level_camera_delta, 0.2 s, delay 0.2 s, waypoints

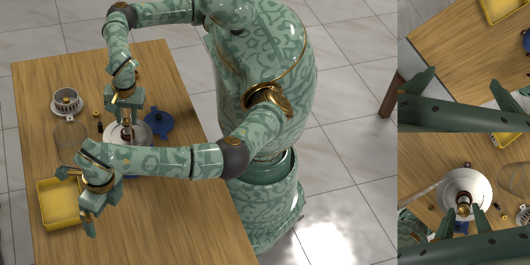R -157 1169 1065, 0 100 0, -99 0 11, 34. L -169 1072 679, 0 100 2, 42 -2 91, 110. Base. Camera 1361, 4 75 66, 100 -5 0

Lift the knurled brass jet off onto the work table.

R500500500500499500466 L499501501 B500500500
